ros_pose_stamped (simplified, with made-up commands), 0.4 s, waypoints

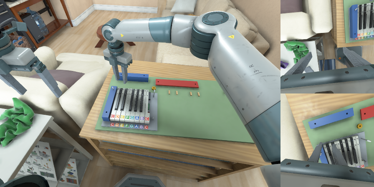R 619 157 106, 1 -1 -100, -42 -91 0, 40. L 395 400 236, 0 0 -100, 0 -100 0, 128. Base. Camera 132 11 587, 64 6 -77, 9 -100 0
right_pose: {position: {x: 0.6189, y: 0.1567, z: 0.1059}, orientation: {x: 0.977, y: -0.215, z: 0.004, w: 0.002}}
right_gripper: {position: 0.0401}
left_pose: {position: {x: 0.3954, y: 0.3999, z: 0.2359}, orientation: {x: 1.000, y: 0.000, z: -0.001, w: 0.001}}
left_gripper: {position: 0.1280}
base: {forward: 0.0000, left: 0.0000, turn_left: 0.000}

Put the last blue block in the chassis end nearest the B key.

right_pose: {position: {x: 0.6927, y: 0.0690, z: 0.0976}, orientation: {x: 0.802, y: -0.598, z: 0.001, w: 0.002}}
left_pose: {position: {x: 0.3952, y: 0.3997, z: 0.2360}, orientation: {x: 1.000, y: 0.000, z: -0.001, w: 0.000}}
